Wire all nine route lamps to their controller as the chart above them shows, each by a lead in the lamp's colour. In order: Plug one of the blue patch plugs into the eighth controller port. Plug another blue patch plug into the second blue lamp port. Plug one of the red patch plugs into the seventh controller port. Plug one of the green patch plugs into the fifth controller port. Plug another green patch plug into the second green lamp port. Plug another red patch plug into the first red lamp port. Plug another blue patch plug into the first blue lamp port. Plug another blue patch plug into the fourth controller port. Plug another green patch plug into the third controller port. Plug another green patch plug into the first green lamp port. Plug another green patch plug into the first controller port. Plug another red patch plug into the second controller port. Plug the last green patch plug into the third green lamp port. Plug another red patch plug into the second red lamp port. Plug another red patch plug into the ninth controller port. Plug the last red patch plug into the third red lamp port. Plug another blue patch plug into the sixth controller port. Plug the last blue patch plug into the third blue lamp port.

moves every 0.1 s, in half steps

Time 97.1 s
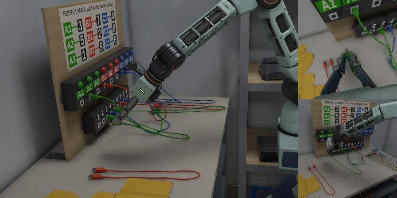C518 R466602523435574518528501596014e588514532

R458406501
R453416505
R446444509
R442472515
R447492513
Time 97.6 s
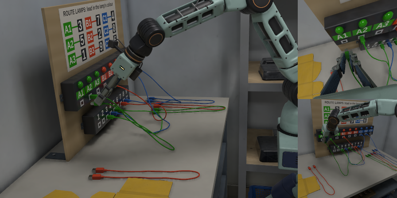C518 R452586525436575518528500596014e582517535

R464498511
R481500507
hold
hold
hold
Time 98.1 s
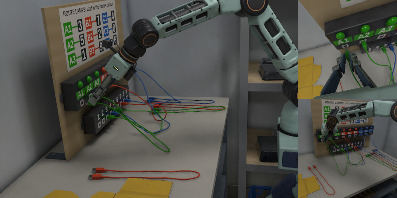C518 R449586526435574518528500596014e578519535

hold
R490500502502500499500
R482500502
R478502504
R479500506
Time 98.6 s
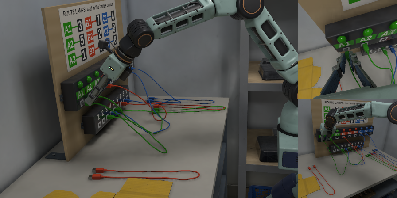C518 R445586527436574519528499596014e575521535

R481500507
R477500506
R475500507
R471500508
R475500507
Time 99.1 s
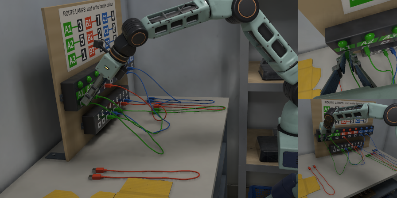C518 R443586527437576519528499596014e571524536

R481500505
R489500504
R496500501
R496500501
R496500501
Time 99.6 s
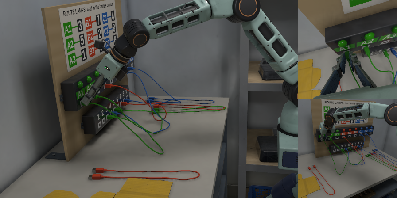C518 R443586527436575519528500596014e572523535

hold
hold
R496500501501500502513
hold
hold
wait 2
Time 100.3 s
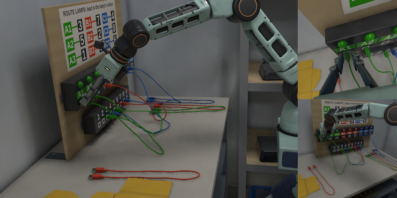C518 R442586528436574519528499596027e572523535

hold
R508490497
R521476492
R537462495500498500500
R553458506
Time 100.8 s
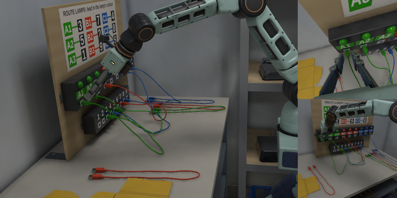C518 R448580527435574519527499596027e576520535

R562466530500498500500
R565486555499496498500
R566502576499496498500
R566506580499496498500
R568504580499496498500
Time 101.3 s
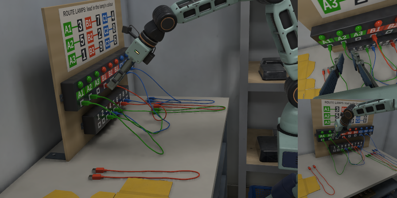C518 R466578544434574516523500597027e596511540

R566506580
R566506580500496500500
R565506578
R568504580501498497500
R567504578501496497500
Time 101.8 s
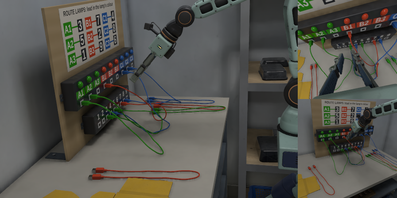C518 R484579566434574514520499598027e613507540

R565506578499496498500
R566506582499496498500
R565504578
R568504580502496499500
R568504580502496499500
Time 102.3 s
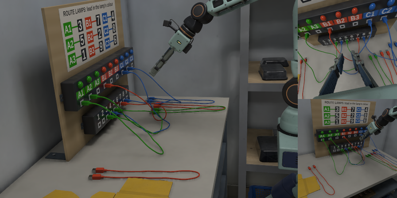C518 R503580588433574512517499599027e622506537

R568508580499496498500
R565506578499496498500
R565506578500496500500
R561516580500496500500
R554532578501496497500
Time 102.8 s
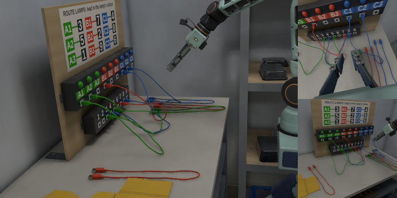C518 R520584610433574509513500599027e622506540

R534556564501494497500
R508578544
R486594526500496500500
R473600512
R468596505502498499500e461518557
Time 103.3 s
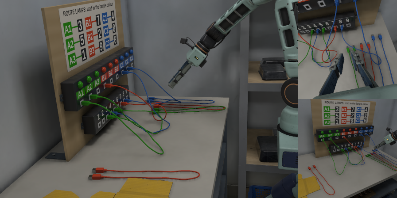C518 R519607620433574506509500600027e611508553

R467592502502498499500
R470578500500498500500
R474554499
R483530500
R491512499
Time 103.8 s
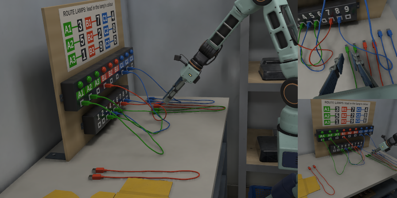C518 R512622620433574505507500600027e603514565

hold
hold
hold
R489512500
R477524502
R469532503500498500500
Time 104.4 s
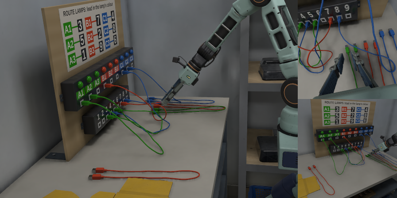C518 R510625620433574505507500600027e601515567

R469532503
R473530501
R475526503
R479522501
R483518500
